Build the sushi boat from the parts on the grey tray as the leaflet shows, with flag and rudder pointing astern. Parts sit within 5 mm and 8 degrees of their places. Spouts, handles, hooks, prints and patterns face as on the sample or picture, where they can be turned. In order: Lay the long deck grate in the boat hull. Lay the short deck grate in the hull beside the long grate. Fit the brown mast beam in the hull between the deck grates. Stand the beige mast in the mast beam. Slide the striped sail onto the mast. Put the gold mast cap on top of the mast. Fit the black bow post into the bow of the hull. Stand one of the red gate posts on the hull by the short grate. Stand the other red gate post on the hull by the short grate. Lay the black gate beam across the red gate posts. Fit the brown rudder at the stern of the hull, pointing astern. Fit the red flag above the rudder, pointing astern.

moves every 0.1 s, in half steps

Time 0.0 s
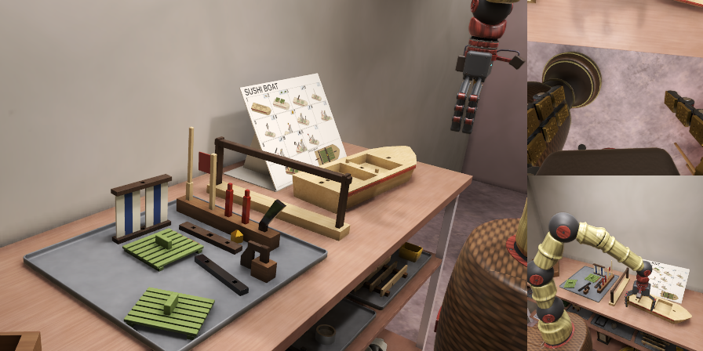C521 R627577559500600499548500588132e630448473

R501496496
R497486493
R489472490
R467458479
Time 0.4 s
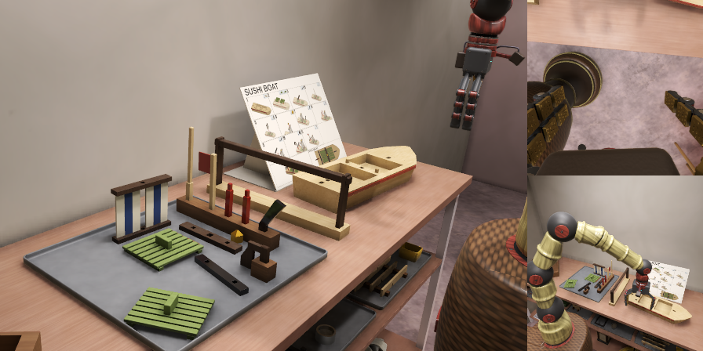C521 R626574558500600499548500588132e629448471

R441452465
R418454451500502500500
R407460446
R401468443500504502500
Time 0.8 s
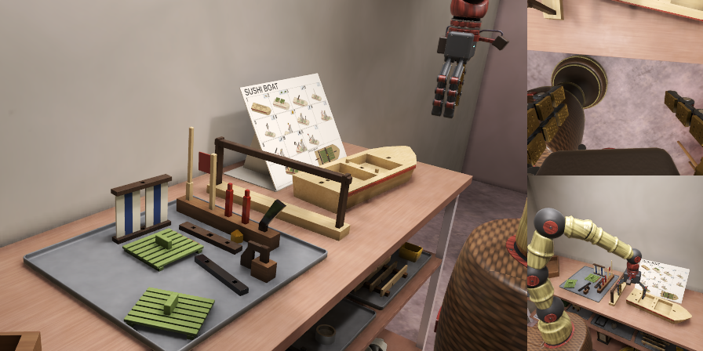C521 R610566549501600500549500587132e627445461

R399474442
R399478442500504502500
R400482440498504502500
R399482442
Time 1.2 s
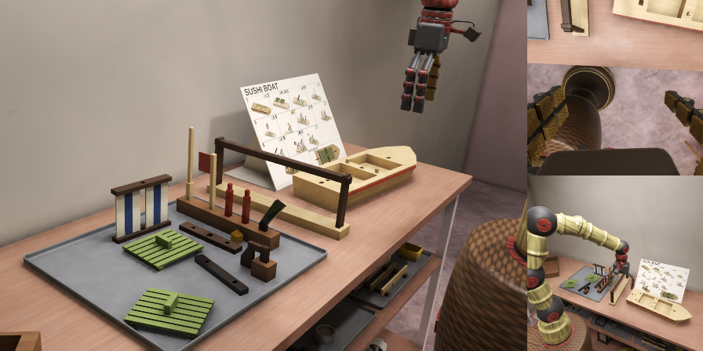C521 R590562538501600500551499586132e625443453

R398484442497504504500
R398486442
R398486440500504502500
R400488440500504502500
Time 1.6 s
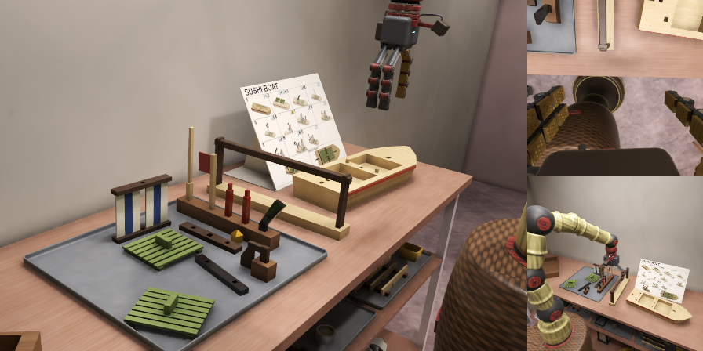C521 R569559526501600501554499584132e623443450

R398488440
R398490442497504504500
R397488444
R399490442497504504500
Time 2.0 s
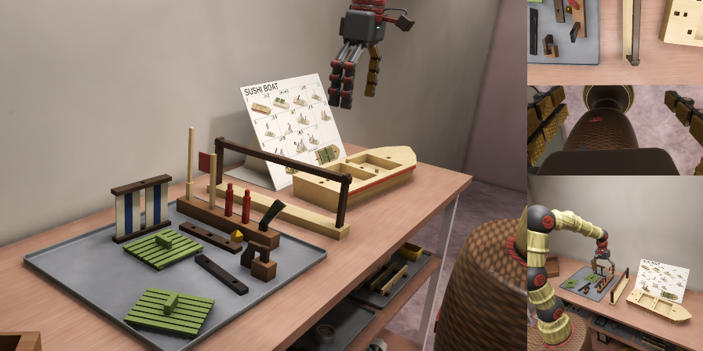C521 R549558515501600500556499583132e618443450

R398490442
R399492442500504502500
R398492442500504502500
R397494444
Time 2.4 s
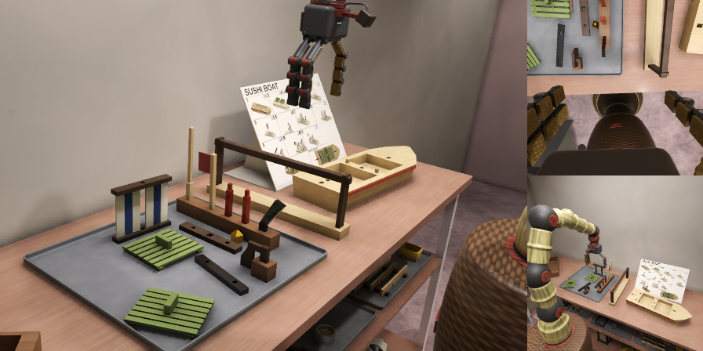C521 R528556503501600501558499581132e611444452

R397496444497504504500
R399498444
R399498442498504502500
R399502442
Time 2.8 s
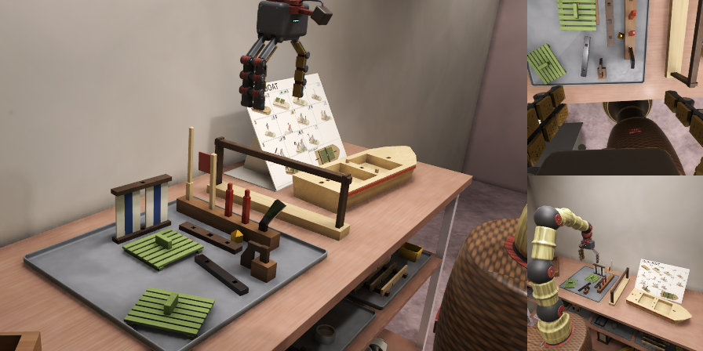C521 R508556492501600500560499580132e599447453

R399506444500504502500
R405514447
R414518453
R433524464
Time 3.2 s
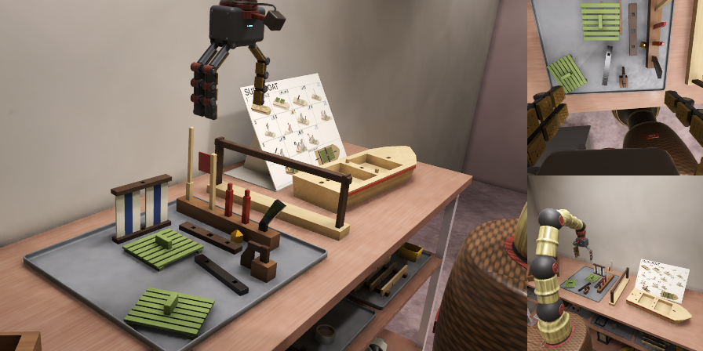C521 R491559482501600501561498579132e585452453

R453526475
R474524486
R487520494
R496510499
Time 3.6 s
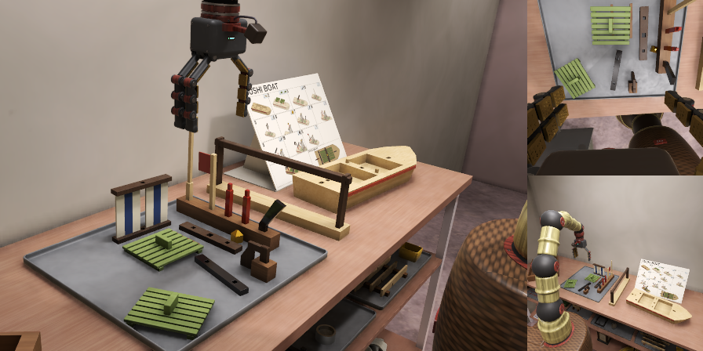C521 R483564479501600501561499579132e578455453

hold
hold
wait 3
R506496503
hold
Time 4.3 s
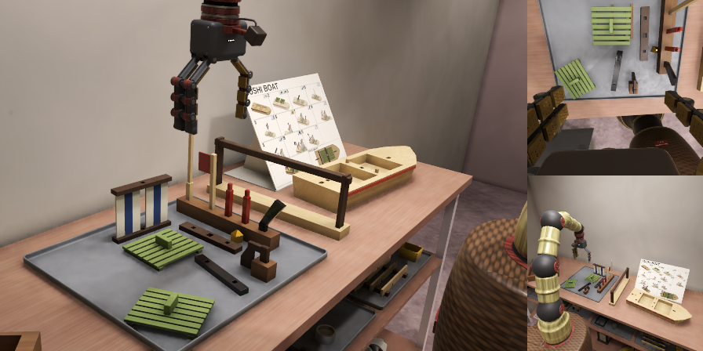C521 R483565479500600500561499579132e578456453

hold
hold
R493502507
R484510514500502500497
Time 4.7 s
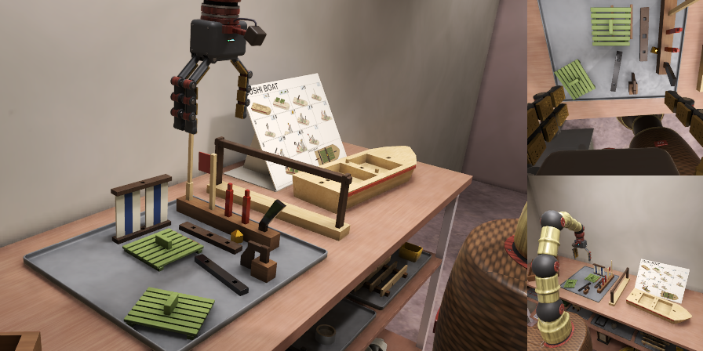C521 R483565479500600500561499579132e578456453

R477526519
R475540520
R477546519500500502500
R481544515
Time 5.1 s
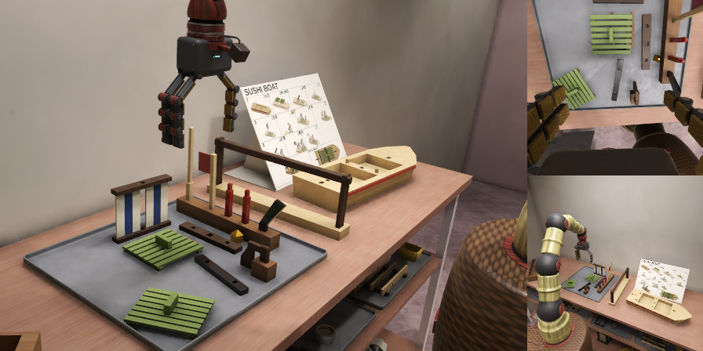C521 R477574483501600500562500578129e571461456

R484540514500500502475
R486540514500502502464
R483542516
R483542516500502500461
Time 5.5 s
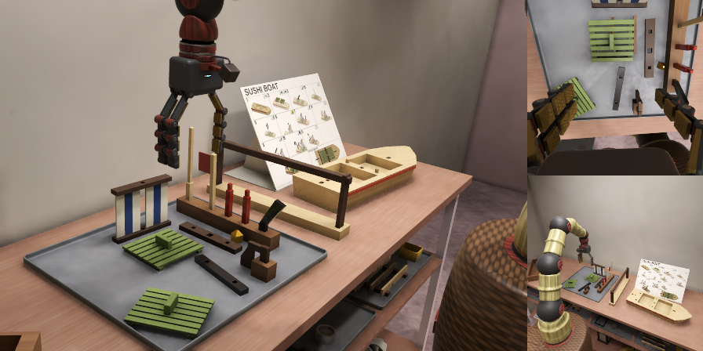C521 R473583486500600500563500578107e565466459

R481542515
R484542514500500502466
R484540514500500502500
R486540514500502502472
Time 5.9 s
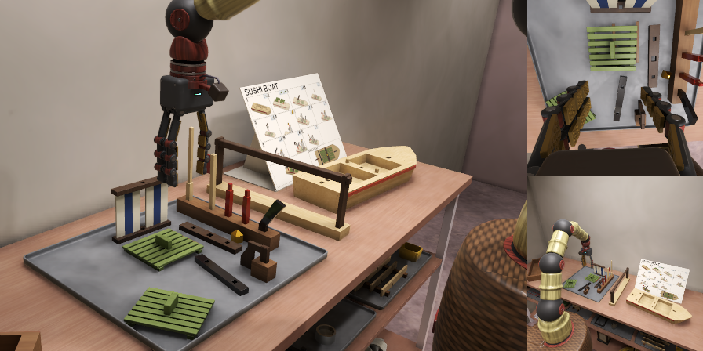C521 R469591489501600499563500578071e559471461

R484542514
R484544514502502500479
R486544512
R484542512500502500485
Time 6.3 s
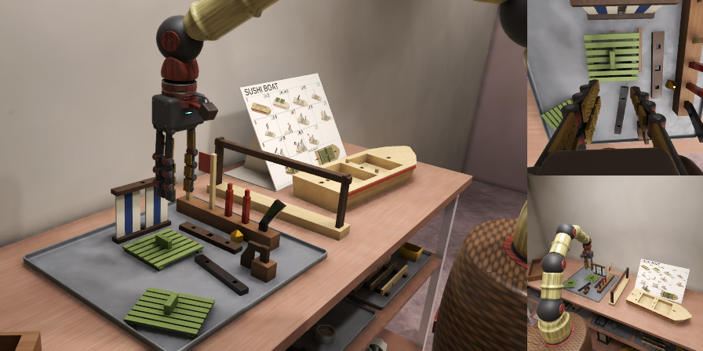C521 R465601491501600500564499577044e553478463

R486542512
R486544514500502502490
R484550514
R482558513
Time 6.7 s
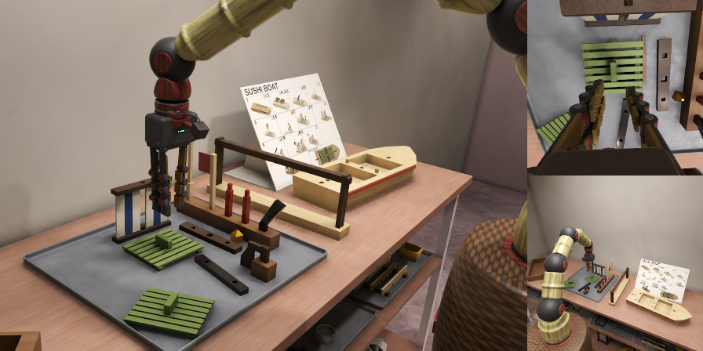C521 R462611494501600499565500576032e548485466

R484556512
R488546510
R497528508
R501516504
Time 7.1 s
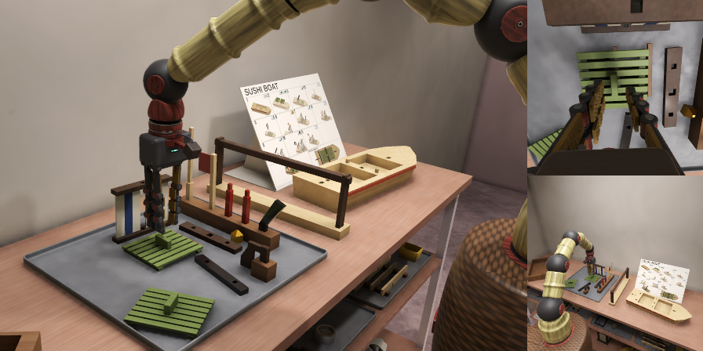C521 R459620495501600500565500576032e543492468

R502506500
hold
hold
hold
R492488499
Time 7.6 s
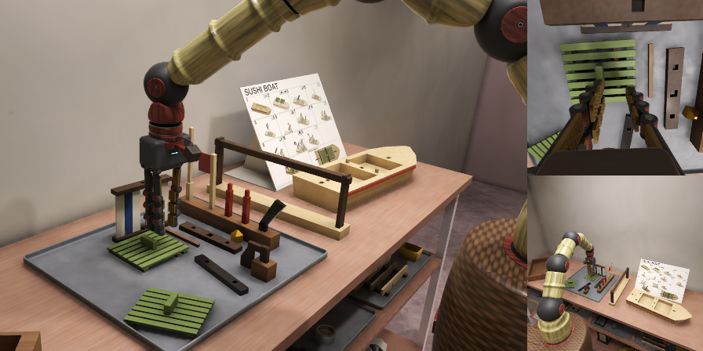C521 R459621495500600500565500576032e543493468

R480482497500498500500
R469484493
R469496491500498500500
R477504492
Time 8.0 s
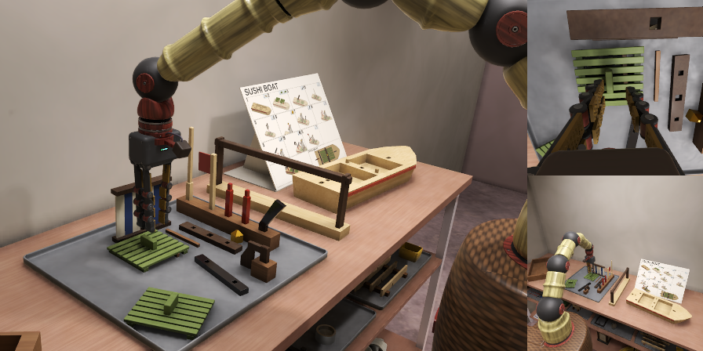C521 R454619494501600500564500577032e540496467

R488506496
R500504500
hold
hold
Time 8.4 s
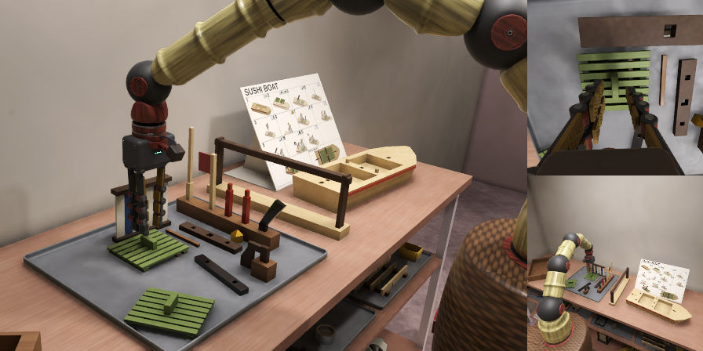C521 R452621494501600500564500577032e539498467

hold
hold
R502514500500498500500
R502530500
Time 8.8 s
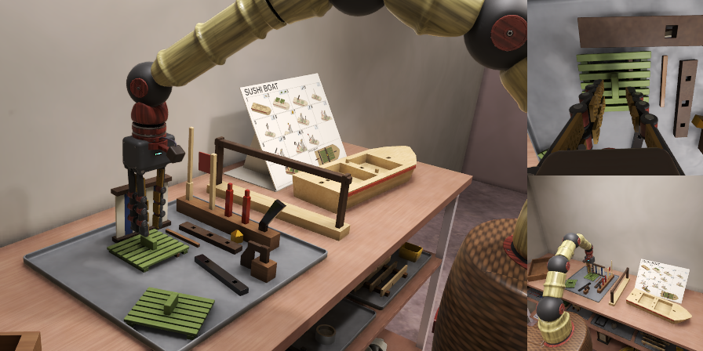C521 R452623494501600500563500577032e539498467

R504540501
R502534500
R504526501
R504516501
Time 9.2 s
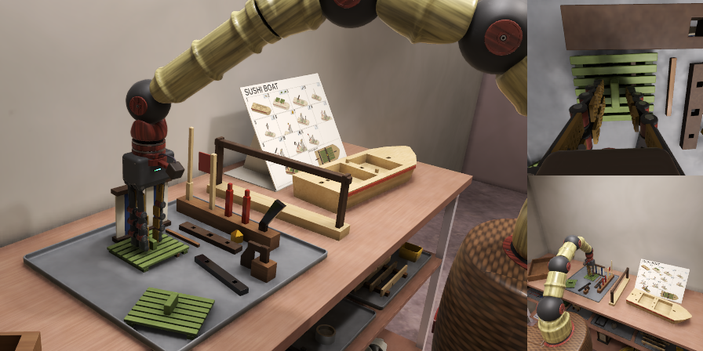C521 R452630494501600500563500577032e537503468

R504506501
hold
hold
R502496500502500500468
hold
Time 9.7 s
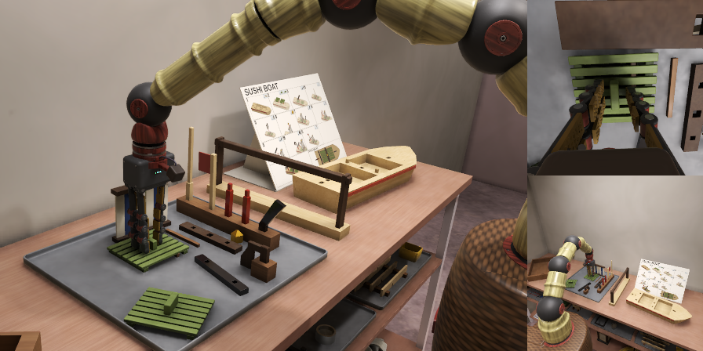C521 R452631494501600500563499577032e536503468

hold
hold
hold
hold
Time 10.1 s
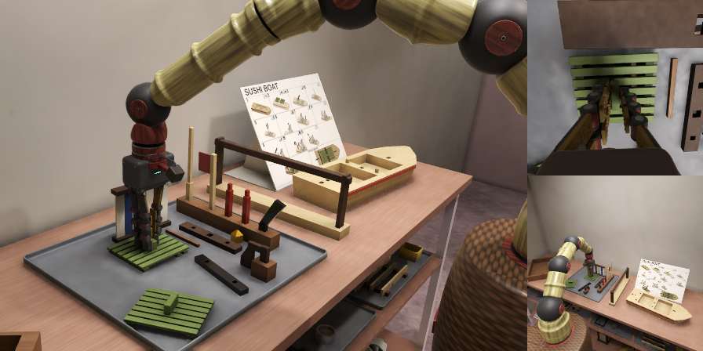C521 R452631494501600501563499577014e536503467

hold
hold
hold
hold
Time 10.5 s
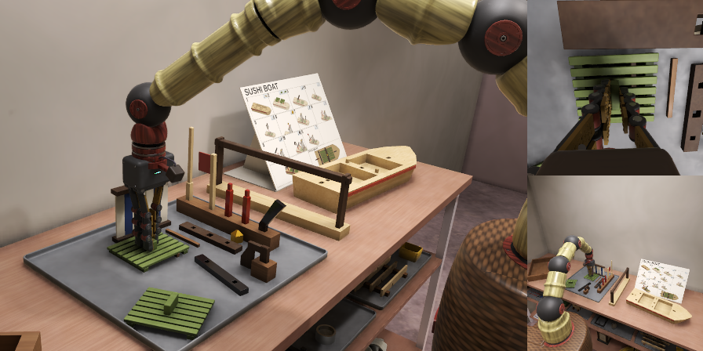C521 R452631494501600501563499577011e536503467

hold
hold
R504486501
R504476501
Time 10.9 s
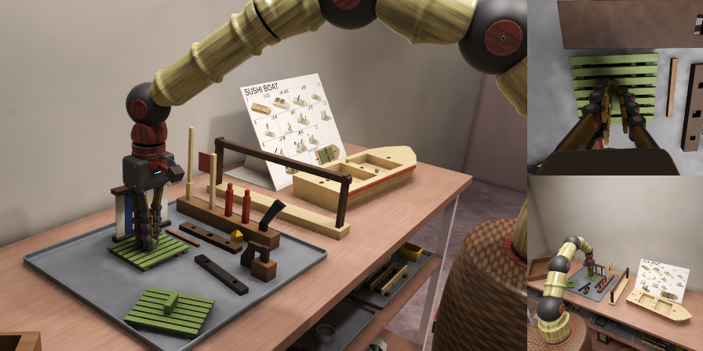C521 R452631494501600501563499577011e537503467

R502468500
R502468500
R502474500
R504482501
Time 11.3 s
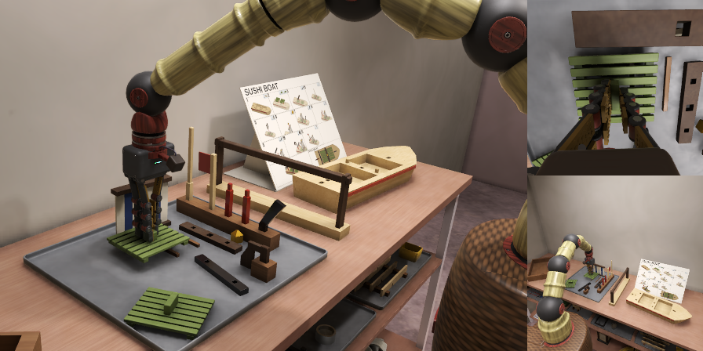C521 R452625494500600501563499577011e538500467

R504490501
hold
hold
hold
R504474501
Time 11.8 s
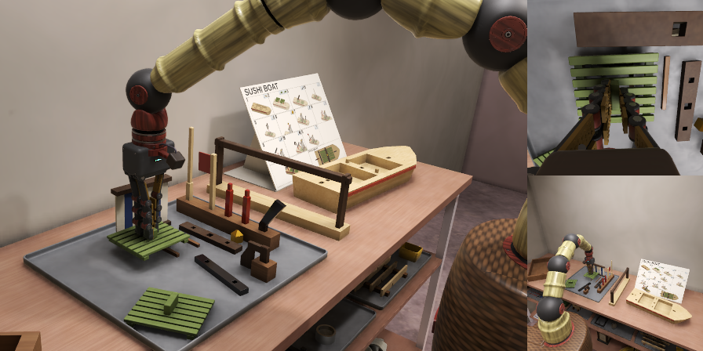C521 R452624494501600501563499577011e538500467

R508450501
R519414505500502500500
R537398510498506500500
R554390514498514500500
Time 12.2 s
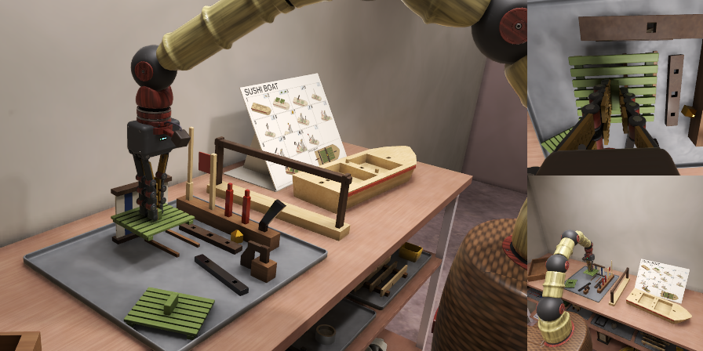C521 R455611494500600501565499576011e544490466

R572398519498522500500
R587414523500526498500
R598428531500528498500
R608442535498530498500
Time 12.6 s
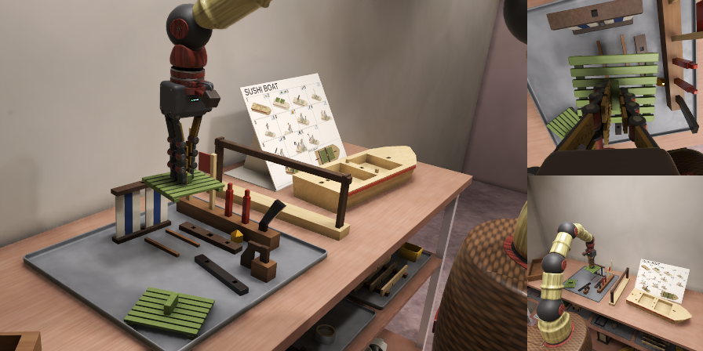C521 R468595498500600501575500567011e558474466

R611452539498530498500
R615462544498530498500
R614472548500530498500
R616480552500530498500
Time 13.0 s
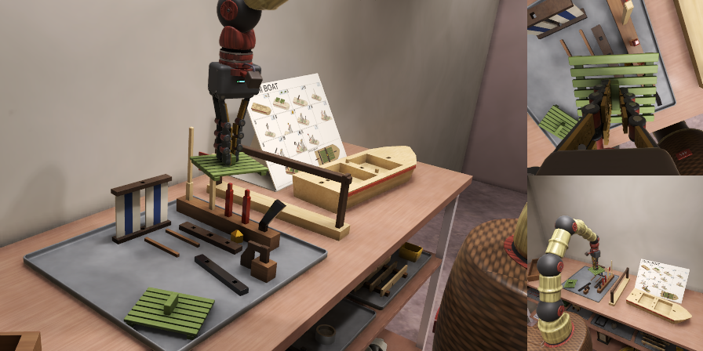C521 R492586507499600500588501548011e574463467

R613484555500530498500
R612490559500530498500
R612496563500530498500
R607498569500528498500
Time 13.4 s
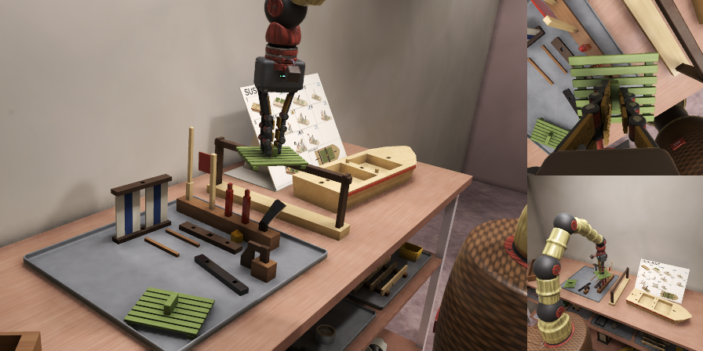C521 R514584519499600500596501529011e587457469

R604500574500528498500
R600502578500530498500
R599506582500530498500
R595504583500530498500
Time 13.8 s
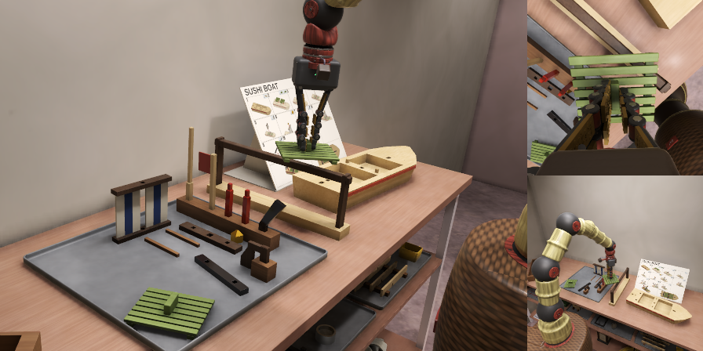C521 R533585534500600499600500509011e595456474

R594504585500528498500
R594504585502530498500
R594504585502530498500
R590504588502530498500
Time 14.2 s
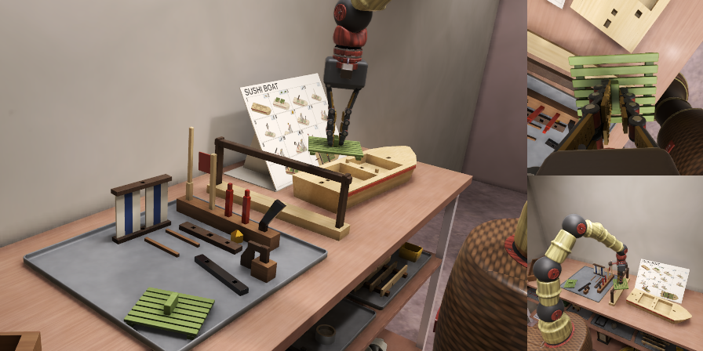C521 R552586551500600499599500489011e601456481

R585504592502528498500
R578506597502528498500
R574508598502530498500
R570510602500530498500
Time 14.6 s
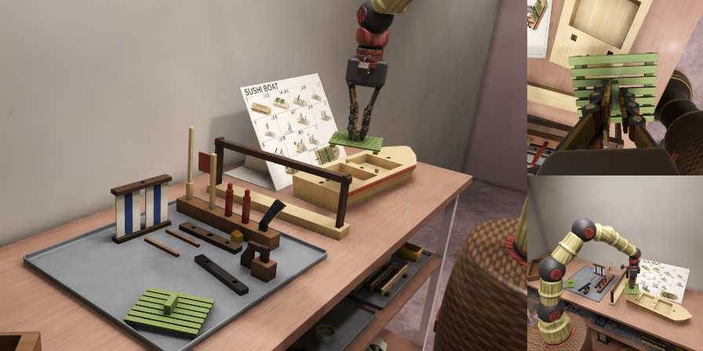C521 R566587568500600499596500472011e605460491

R567512603502530498500
R563512605502528498500
R561516604502528500500
R557520606502530500500
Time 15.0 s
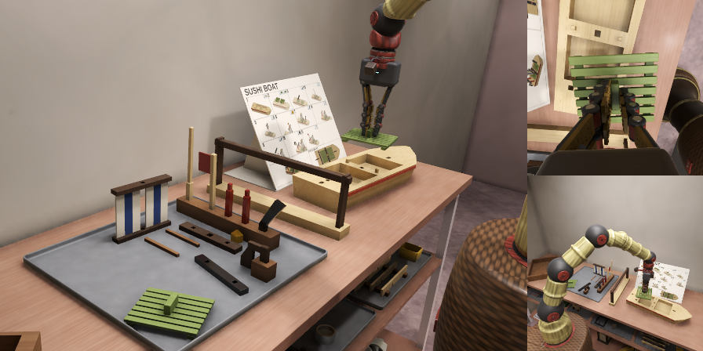C521 R578590588500600499589499454011e609468505

R553524607502530500500
R549530606502528498500
R545538604502524498500
R537546593502516498500
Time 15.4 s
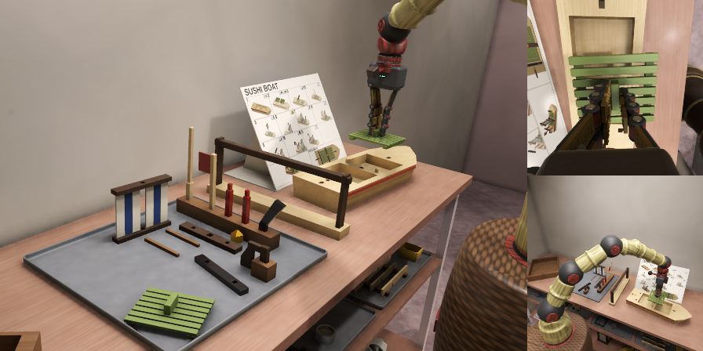C521 R590597613500600498576499436011e611482521

R530552579504510501500
R520556554504504501500
R512554530
R504546511
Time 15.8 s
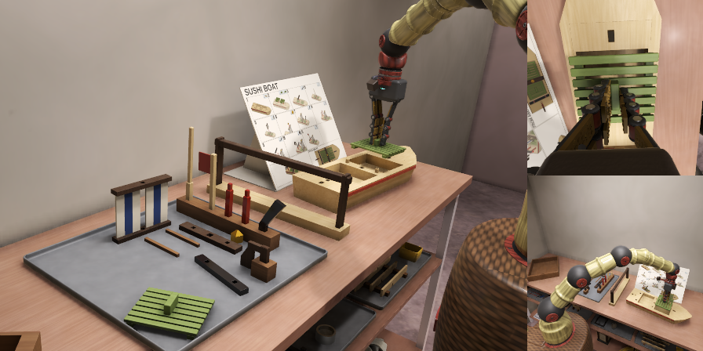C521 R594608625500600499574499432011e613495531

R500534502
R500522498
R500514498
R500506498
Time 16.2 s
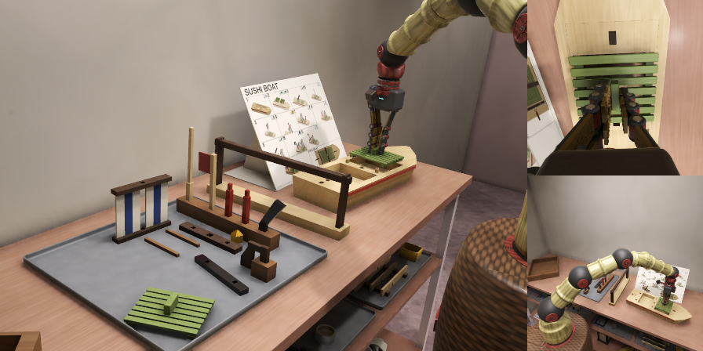C521 R594614626500600500574499432011e612498533

hold
hold
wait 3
R499494494
hold
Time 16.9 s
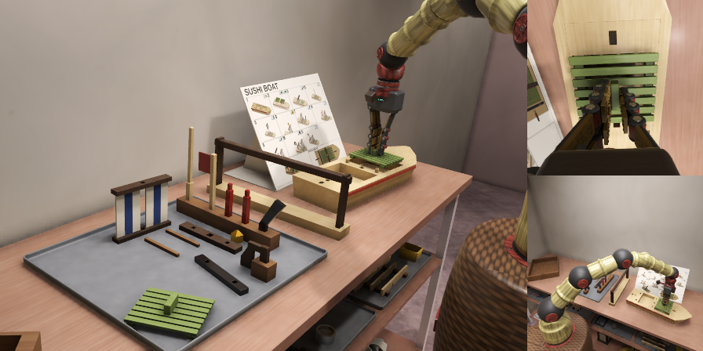C521 R594615626500600500574500432011e612498533

R499494494
hold
hold
R500500498
R500506498
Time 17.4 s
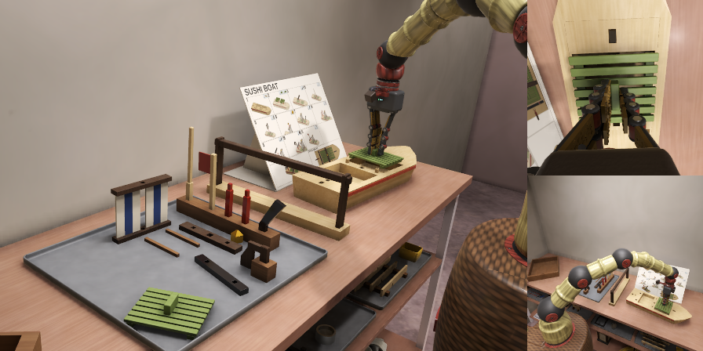C521 R594615626500600500574500432011e612498533

R501508496
R501504496
R501502496
R501502496
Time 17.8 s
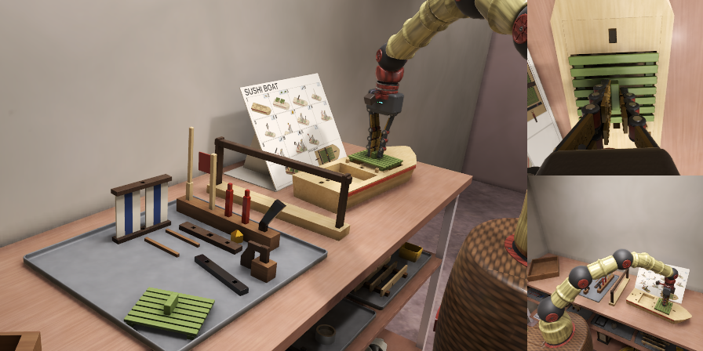C521 R594617626500600500574500432011e612499533

R501504496
R500504498
hold
hold
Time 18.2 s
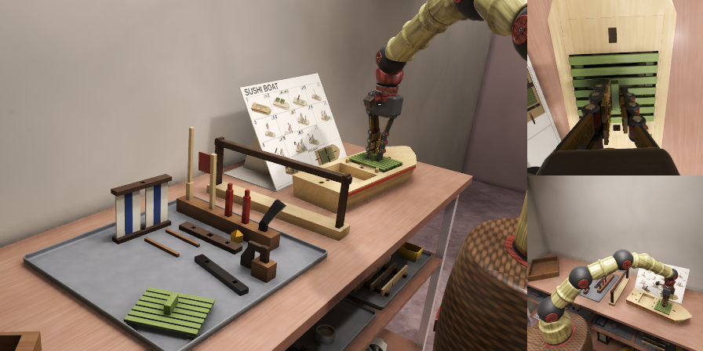C521 R594618626500600499574499432011e612500534

hold
hold
hold
R501508496
R501520496
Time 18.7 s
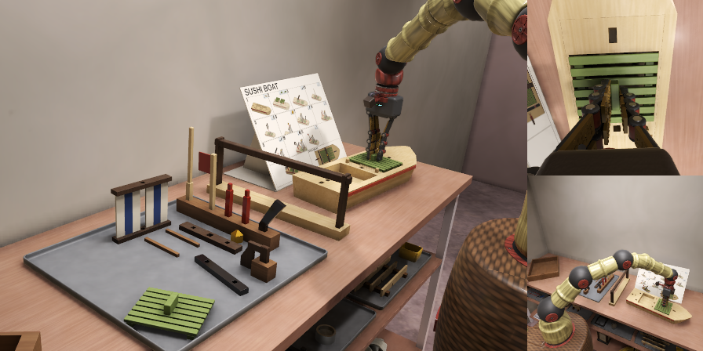C521 R594620625500600500574500432011e612500534

R501526496
R502520498
R502514498
R503510496
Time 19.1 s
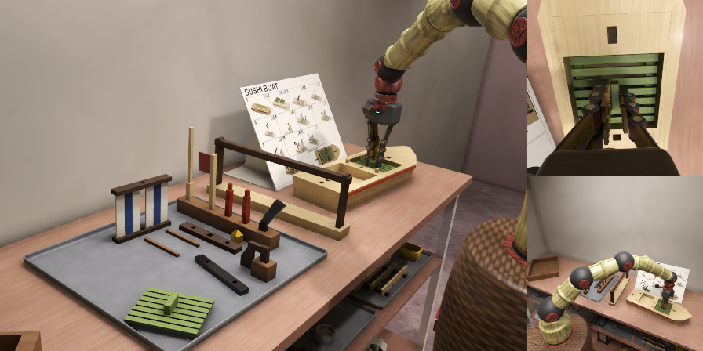C521 R594624626500600500574500432011e612503535

hold
hold
R501498496500500500515
hold
hold
